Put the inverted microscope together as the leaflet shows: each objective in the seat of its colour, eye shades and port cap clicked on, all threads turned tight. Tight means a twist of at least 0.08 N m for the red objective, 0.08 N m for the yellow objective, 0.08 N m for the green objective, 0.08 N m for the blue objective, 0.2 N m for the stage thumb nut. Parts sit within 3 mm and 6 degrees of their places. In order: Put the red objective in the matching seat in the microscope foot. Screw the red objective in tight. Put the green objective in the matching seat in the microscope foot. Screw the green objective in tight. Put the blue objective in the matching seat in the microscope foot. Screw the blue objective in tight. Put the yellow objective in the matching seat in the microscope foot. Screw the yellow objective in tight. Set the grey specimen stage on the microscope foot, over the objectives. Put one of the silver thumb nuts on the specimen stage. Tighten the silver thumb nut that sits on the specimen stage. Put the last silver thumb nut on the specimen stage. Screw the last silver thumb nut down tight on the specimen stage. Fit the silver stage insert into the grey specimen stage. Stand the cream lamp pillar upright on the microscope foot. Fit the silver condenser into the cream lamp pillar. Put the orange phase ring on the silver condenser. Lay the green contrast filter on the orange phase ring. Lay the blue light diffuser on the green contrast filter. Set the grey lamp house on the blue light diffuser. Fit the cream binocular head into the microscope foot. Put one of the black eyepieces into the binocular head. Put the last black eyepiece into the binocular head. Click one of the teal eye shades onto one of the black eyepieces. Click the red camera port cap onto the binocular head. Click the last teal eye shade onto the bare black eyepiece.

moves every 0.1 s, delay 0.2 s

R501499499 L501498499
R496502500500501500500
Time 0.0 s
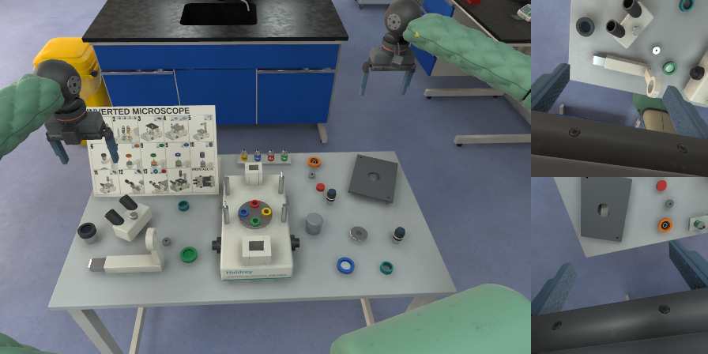C545 R594650485500600500400500495110e675614388 L402659420500600500600500505110e376607295

R488507502500502500500
R477515505500504500500
R466521509500506500487
R458527511500508500500
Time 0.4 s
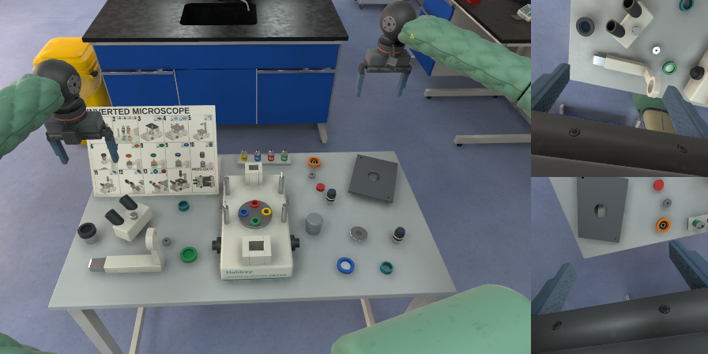C545 R589654487500600500400500499110e671615391 L402659420500600500600500505110e376607295

R453531512501511500471e454513523
R452532512501513500500e452513521 L502498498
R451533512501514501483e448516522
R451533513500515501500e446520521
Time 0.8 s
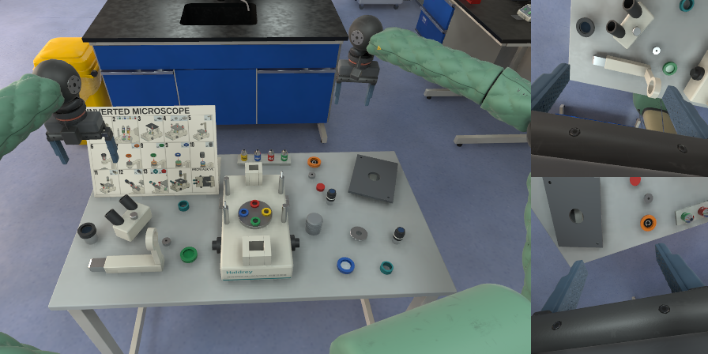C545 R570666493501600500401501513081e656618399 L402659420500600500600500505110e376607295

R453534513500516500485
R453535513501516500500
R453536512501516500490
R454535512501516501500
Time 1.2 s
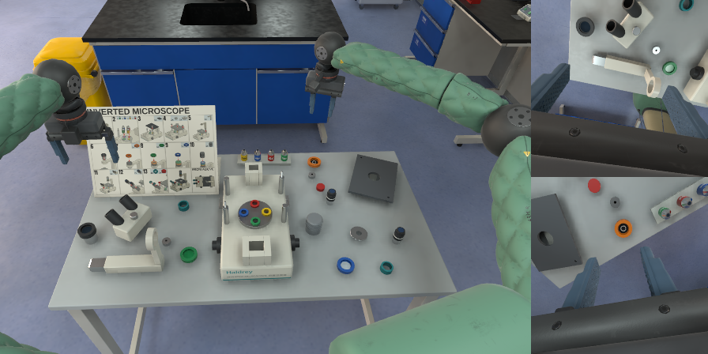C545 R549682499500600499407501535049e637625406 L402659420500600500600500505110e376606295

R454537511501516501500
R457539511501514500500
R458541511501513500500
R464542509501511500500e441537503
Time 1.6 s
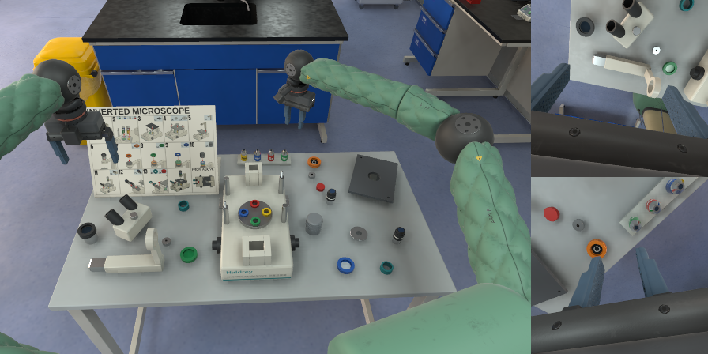C545 R530698505500600499417500555039e616636411 L402659420500600500600500505110e376606295

R471541507501509500500e446536501
R483533504501506501500e461531501
R491526501501504501500
R499514500
